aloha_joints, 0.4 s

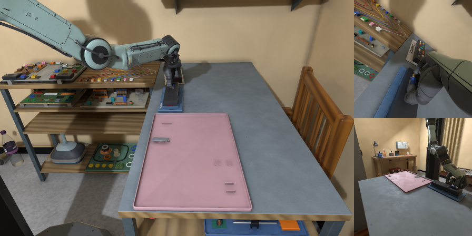R joints -33 41 46 27 -59 -47, 637 470 856, 1 2 -100, 31 95 2, 22, tips 22 28 129, 22 85 131, 8 52 81, -13 50 72. Torso joints 702. Camera 433 -659 1359, 17 84 -52, 98 -22 -3
[-0.569, 0.720, 0.806, 0.471, -1.031, -0.826, 0.19, 0.022, 0.028, 0.129, 0.022, 0.085, 0.131, 0.008, 0.052, 0.081, -0.013, 0.050, 0.072, 0.702]

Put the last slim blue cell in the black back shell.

[-0.568, 0.718, 0.798, 0.475, -1.023, -0.832, 0.16, 0.022, 0.029, 0.128, 0.022, 0.082, 0.130, 0.008, 0.052, 0.081, -0.013, 0.049, 0.072, 0.702]
